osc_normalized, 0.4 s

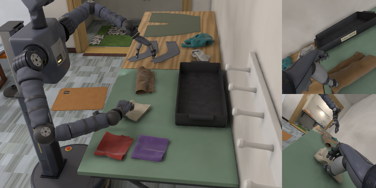R 455 -68 33, 8 52 -85, 11 84 53, 23, tips 15 28 124, 21 66 125, 4 66 125, -13 66 122, -28 68 109. L 512 366 152, 2 -21 -98, -100 0 -2, 88, tips 15 5 124, 21 -98 125, 4 -98 125, -13 -99 121, -27 -97 106. Base. Camera 801 -1345 1019, -16 82 -55, 99 15 -6

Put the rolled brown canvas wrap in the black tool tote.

[-0.035, -0.083, 0.112, -0.012, 0.009, -0.022, 0.34, 0.000, -0.013, -0.001, -0.001, 0.014, 0.000, 0.000, 0.018, 0.000, 0.000, 0.019, 0.000, 0.000, 0.016, 0.001, 0.000, 0.000, 0.000, 0.000, 0.000, 0.000, -0.83, 0.000, 0.000, 0.000, 0.000, 0.000, 0.000, 0.000, 0.000, 0.000, 0.000, 0.000, 0.000, 0.000, 0.000, 0.000, 0.000, 0.000, 0.000]
